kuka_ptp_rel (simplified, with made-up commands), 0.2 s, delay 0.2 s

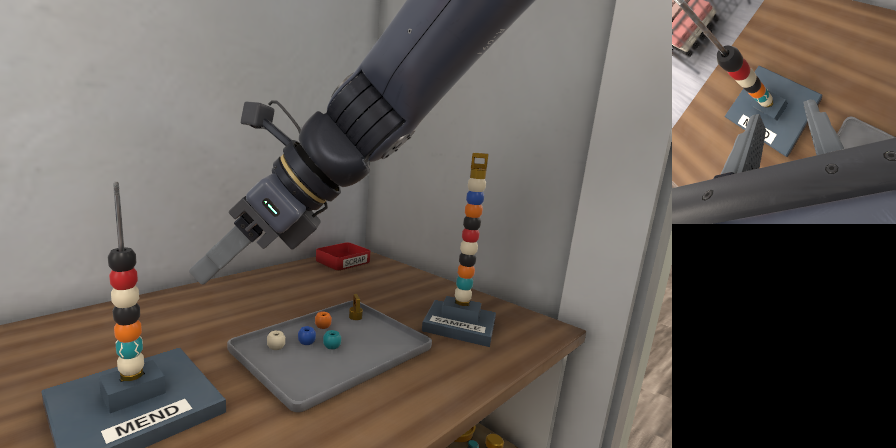R joints -1 25 105 66 36 80, 530 129 160, 46 54 -71, 77 -64 0, 42. Torso joints 441. Base. Camera 104 268 314, 80 -55 -24, -56 -83 4

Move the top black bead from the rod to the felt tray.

PTP_REL {A1 -3.25, A2 1.03, A3 -2.49, A4 -1.75, A5 -1.36, A6 4.39}
